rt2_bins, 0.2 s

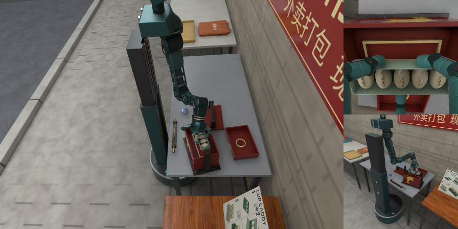R 220 -333 1007, 3 1 -100, 28 96 2, 64, tips 0 -36 151, 31 18 151, -43 25 152. Base. Camera 199 -1104 2121, -11 65 -75, 99 5 -10

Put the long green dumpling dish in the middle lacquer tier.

0 121 124 125 128 128 126 171 128 128 129 127 128 129 128 128 128 128 128 128
